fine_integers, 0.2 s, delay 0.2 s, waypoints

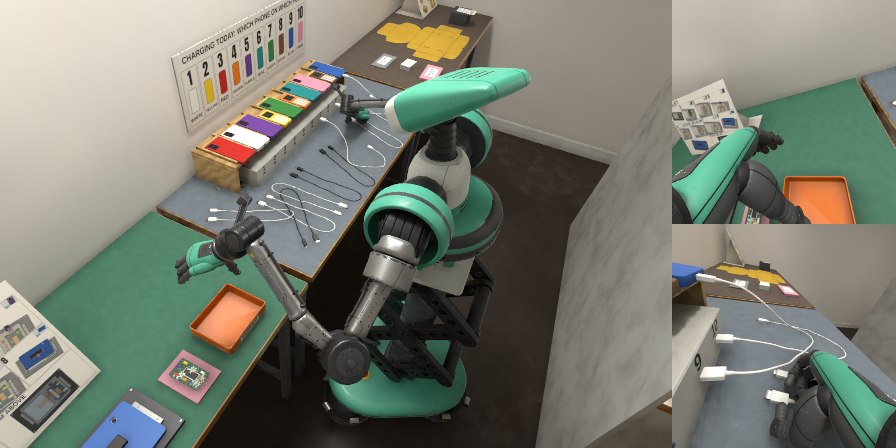R 539 -640 5, 33 -29 -90, -49 -87 10, 12, tips 17 28 107, 17 66 107, 6 44 74, -10 40 66, -21 39 59. L 436 428 203, 7 -16 -98, -91 -42 0, 96, tips 15 12 123, 21 -106 124, 4 -106 125, -13 -107 122, -28 -104 102. Base. Camera -58 876 1014, 27 -64 -72, -89 -45 6
53888,-64015,483,27919,-6933,5864,1172,1677,2807,10657,1741,6577,10749,583,4381,7427,-971,4019,6588,-2119,3905,5910,43585,42818,20283,25617,-16294,2261,9600,1511,1200,12309,2108,-10567,12423,402,-10621,12530,-1250,-10690,12154,-2811,-10439,10221,0,0,0

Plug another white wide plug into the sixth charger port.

53958,-63804,-253,28011,-6986,5910,1252,1593,2829,10646,1742,6485,10834,670,4395,7365,-983,3995,6510,-2165,3962,5844,43589,42832,20309,25617,-16294,2262,9600,1511,1200,12309,2108,-10567,12423,402,-10621,12530,-1250,-10690,12154,-2811,-10439,10221,-4,37,1
